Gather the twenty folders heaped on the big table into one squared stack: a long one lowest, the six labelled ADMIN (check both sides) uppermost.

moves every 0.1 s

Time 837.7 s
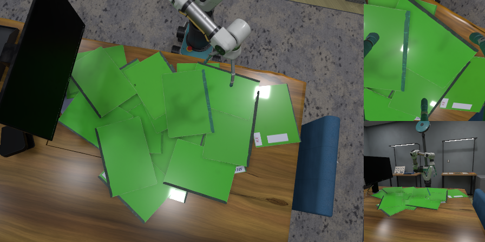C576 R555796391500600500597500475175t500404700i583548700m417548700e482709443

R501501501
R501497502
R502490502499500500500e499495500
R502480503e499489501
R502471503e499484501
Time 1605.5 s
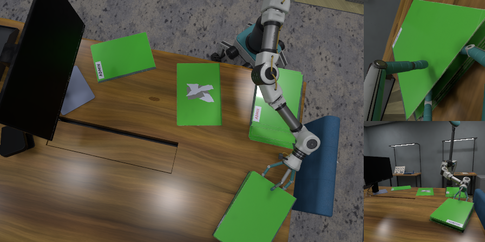C576 R612837249452549428527587541062t500501694i550534701m461533700e598783377

R511493518511500492500t500477504i514505499m489501500
R513490522508500494500t500465505i521507499m484501500e490486499
R514476522507500495500t500461504i522508498m484503500
R513463521507500496500t500469502i508503499m488501500
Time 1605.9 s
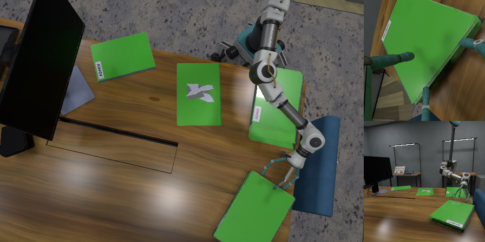C576 R617834255457561434534579551108t500466699i571541700m445535700e594778377

R511458517506500496500t500482501i498499500m496499500
R508463514505500497500i493497501m501497500
R505476509t500497500i494497501m504497500
R502488505i495497500m504497500
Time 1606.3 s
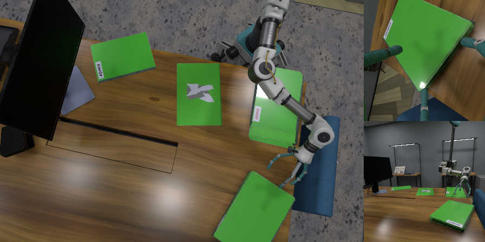C576 R620822260459567437536575556119t500448700i568540700m442534700e591773377

Ri496497500m504497500
Ri496497500m504498500
R500499502i497498500m504498500
Ri496498500m504498500
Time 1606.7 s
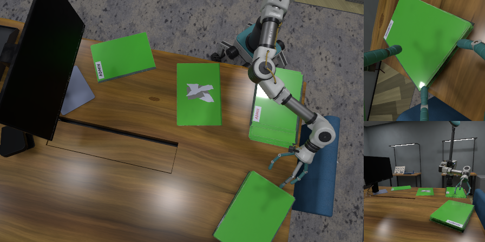C576 R620821260459567438536574556111t500447700i563536700m448530700e591772377

Ri496498500m504498500
Ri496498500m504497500
Ri496498500m504497500
Ri496498500m503498500
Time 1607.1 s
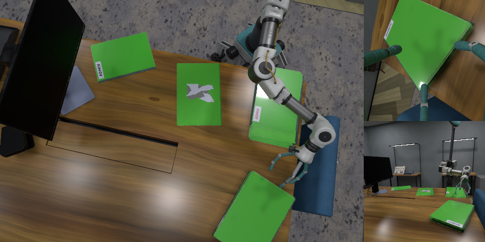C576 R620821260459567438536574556104t500447700i558534700m452527700e591772377

Ri496497500
Ri496497500
Ri496497500
Ri496498500
R503499505501496499500t500492500i504502500m494504500
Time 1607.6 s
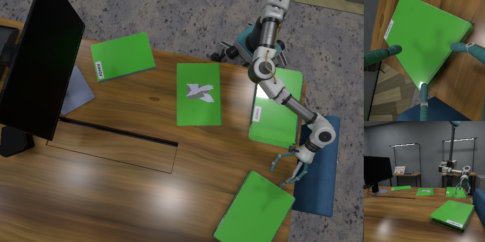C576 R620821260459567438536574556099t500447700i552530700m453527700e591772377

R509499511503489498500t500487500i510506500m489507500
R515499519506480497500t500485500i511507500m487507500
R520499524508473496500t500491500i506504500
R523498527510470496500i501500500
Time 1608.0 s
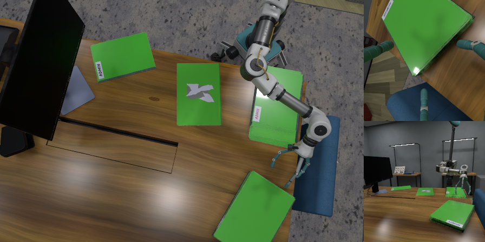C576 R626821266476572435524569568127t500431700i563536700m440534700e582771379

R525498528511468497500i498499500
R527497528511467498500
R527498528511467499500i498499500
R527498527511467500500
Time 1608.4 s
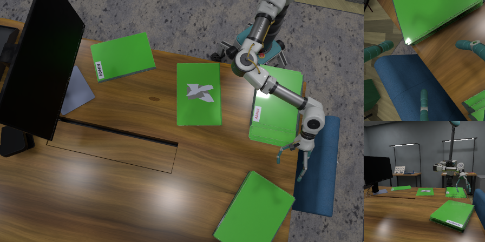C576 R637821275501581441497559581126t500431700i561535700m440534700e571768383

R527498526511468501500
R526498524511469501500e498490500
R523498522509473502500e502491498
R518498517507479502500
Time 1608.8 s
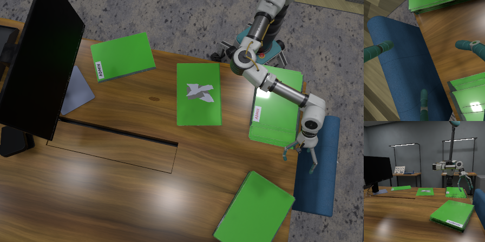C576 R646821284518587454468549581126t500431700i560535700m440534700e569765384

hold
R505500505502494500500
hold
R500500502
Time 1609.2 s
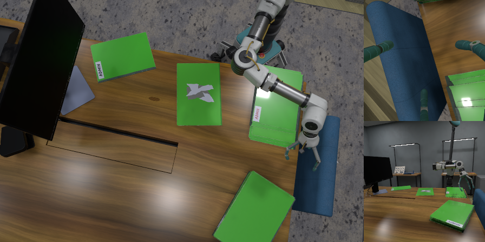C576 R648821285521588458461547579126t500431700i560535700m440534700e570764384

hold
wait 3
R500501501
hold
hold
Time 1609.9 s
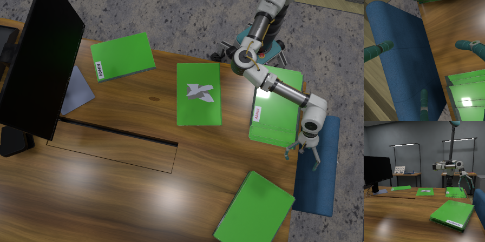C576 R648821285521588458461547579126t500431700i560535700m440534700e570764384

hold
hold
B497499493
B490497480
B481495465
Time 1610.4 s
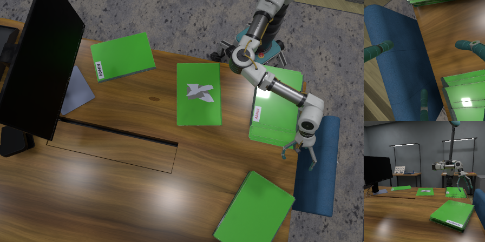C576 R641822286519588458463547580126t500431700i560535700m440534700e565764387

B474493451
B469491441
R499500502500500500500 B466491434
B464491431
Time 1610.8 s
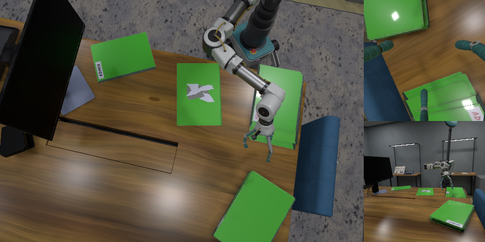C576 R591822299512588455478547586126t500431700i560535700m440534700e534764411

B464491431
R503498502 B467492435
B471493443
B477494455
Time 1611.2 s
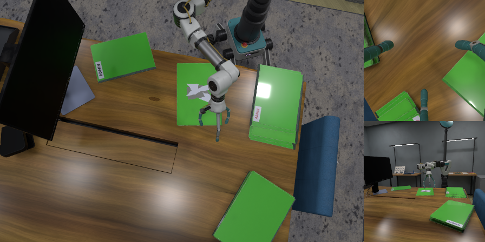C576 R539821324503588453495547588126t500431700i560535700m440534700e506764445

B484496469
B492498484
hold
hold
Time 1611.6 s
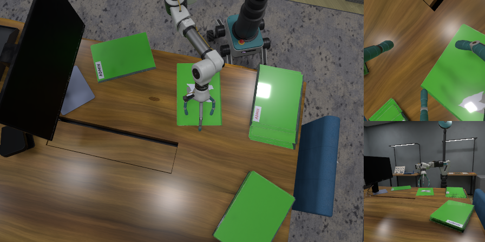C576 R525821334500588453500547588126t500431700i560535700m440534700e498764456

hold
hold
hold
hold
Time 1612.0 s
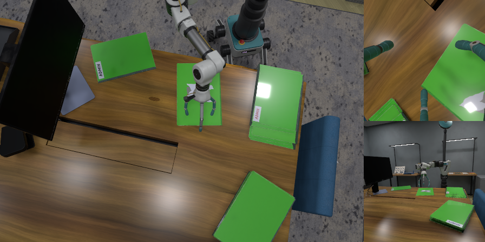C576 R525821333500588453500547588126t500431700i560535700m440534700e499764456

hold
hold
R502509496
R503520491
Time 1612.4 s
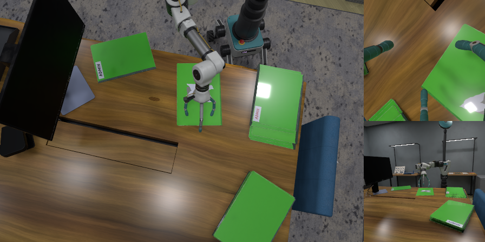C576 R525823333500588453500547588126t500431700i560535700m440534700e499764456

R504533484
R504540480
R504543478
R505542479
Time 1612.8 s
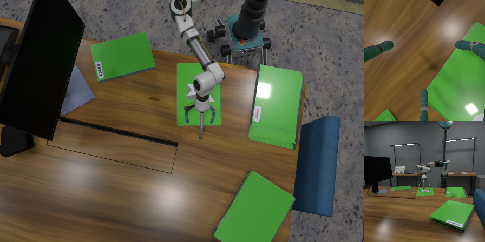C576 R527836326500589454500546589126t500431700i560535700m440534700e503769450

R504537485499499501500
R503530492
R501522497
R501517500
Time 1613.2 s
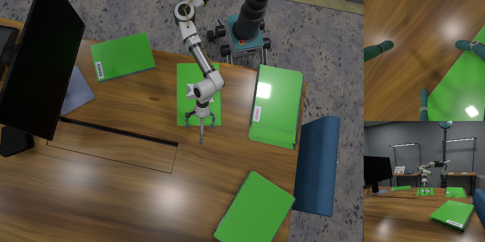C576 R527846322500588453499547588126t500431700i560535700m440534700e508773447

R500511501
R501505502
R501501507
R500501512500501500500m500501500
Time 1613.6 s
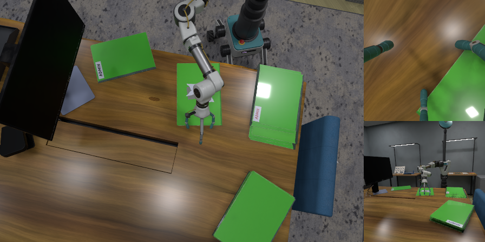C576 R527848323500588453499547588126t500431700i560534700m440533700e508774447

R497501519500502500500
R493501524500504500500
R491501529500506500500m501502500
R489501534500508500500i500502500e479492525
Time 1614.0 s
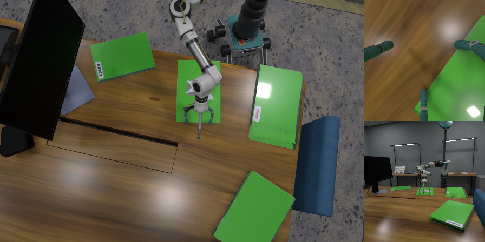C576 R525848331498588453504547588125t500431700i560533700m440533700e503773452

R488501538500509500500m501503500
R488501540500509500500i500503500
R489501541500509500500
R491501539500509500500
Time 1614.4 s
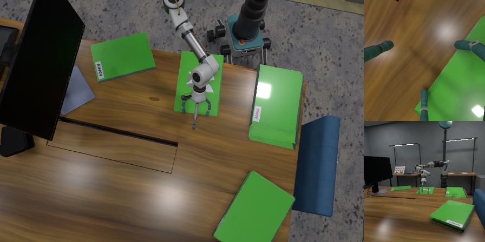C576 R520847343493588453513548587125t500431700i560534700m440534700e495771462

R493498532501507500500
R496494523i501503499
R501483516500502500500
R508474514497499501500i501500500m499500500
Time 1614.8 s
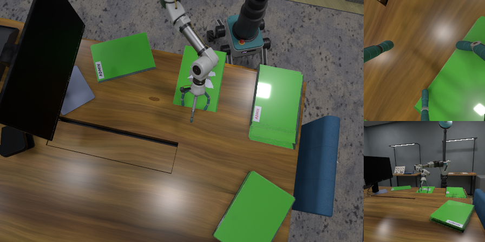C576 R519845351491588454517547586127t500431700i560537699m441536700e491769469

R525477522491494502500m499499500
R543487533484489502500i500498501
R556498542480485502500i499499500
R562502545477483501500
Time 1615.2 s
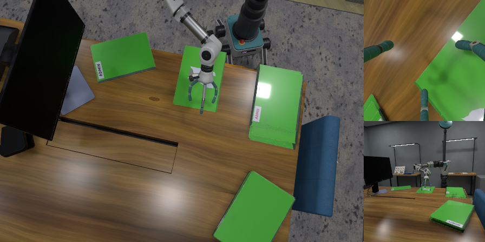C576 R532839360494578438506562578126t500431700i560535700m440535700e486766478

R565505546477482500500
R565506546476481499500
R563506544477482498500
R559506542479483497500
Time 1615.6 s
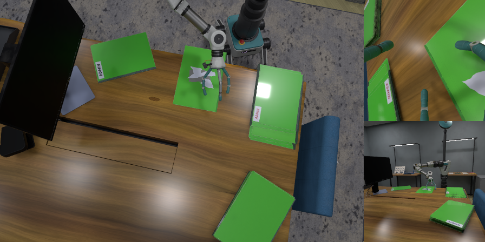C576 R554840374509559419493581558126t500431700i560535699m440535700e483766486

R550505535482485496500
R539504527486488497500
R523502516492492498500
R511501508496496499500
